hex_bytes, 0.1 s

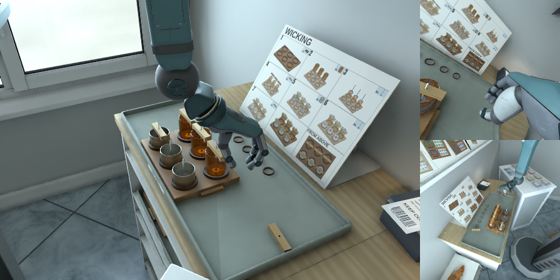R 64 483 595, 5 100 -4, 99 -4 13, 21, tips 15 29 124, 21 65 125, 4 64 125. Camera 627, 0 58 81, 100 0 0

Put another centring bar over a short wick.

7108B18597FF7CC819C99800800800800800800800800800
